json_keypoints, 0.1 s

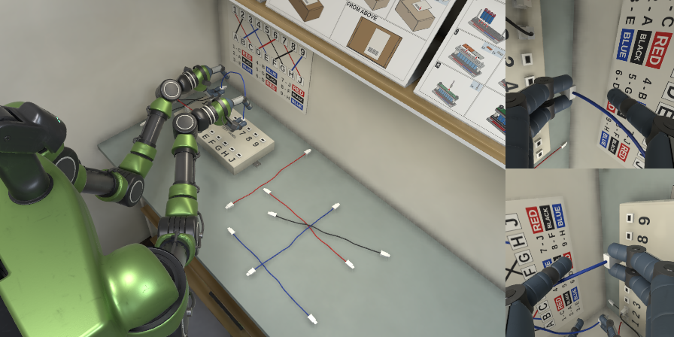R 708 277 203, 81 -1 -59, -59 1 -81, 38, tips 0 -28 145, 12 27 147, -12 27 147. L 774 476 175, 79 1 -61, 61 1 79, 37, tips 0 28 146, 12 -26 147, -12 -26 146. Base. Camera 4 -576 1218, 43 49 -76, 75 -66 0
{"right": {"points": [610.8, 278.5, 272.9, 725.0, 276.5, 226.1, 691.0, 277.1, 179.1], "thumb": [0.0, -28.0, 145.4], "index": [11.5, 27.2, 146.8], "middle": [-11.5, 27.0, 146.6]}, "left": {"points": [679.0, 474.9, 248.6, 791.3, 475.8, 197.5, 756.3, 475.4, 152.5], "thumb": [0.0, 27.8, 145.6], "index": [11.5, -26.3, 146.5], "middle": [-11.5, -26.3, 146.2]}, "base": [0.0, 0.0, 0.000]}

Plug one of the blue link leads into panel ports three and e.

{"right": {"points": [610.9, 278.6, 272.8, 725.0, 276.5, 225.9, 691.1, 277.1, 179.0], "thumb": [0.0, -27.8, 146.0], "index": [11.5, 26.2, 146.8], "middle": [-11.5, 26.5, 146.6]}, "left": {"points": [682.3, 478.3, 228.2, 793.7, 480.1, 175.4, 758.5, 479.3, 131.3], "thumb": [0.0, 27.7, 145.7], "index": [11.5, -26.7, 146.5], "middle": [-11.5, -26.1, 146.1]}}
